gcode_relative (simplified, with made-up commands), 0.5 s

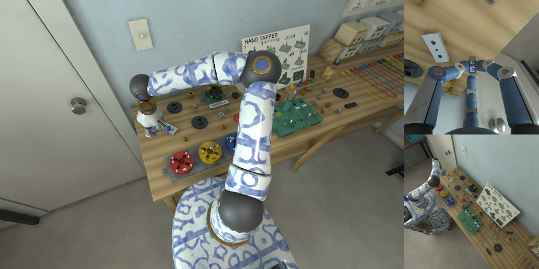R 479 156 99, 15 8 -99, 0 100 8, 17, tips 0 -12 147, 12 8 147, -20 11 146. Base. Head -22 55. Camera 7 124 675, 53 -21 -82, -37 -93 0

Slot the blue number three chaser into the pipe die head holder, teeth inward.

G91 G1 X0.0 Y0.0 Z0.0 A0.0 B0.0 C0.0 S1.6
M100 (base) -0.1 -40.1 0.0
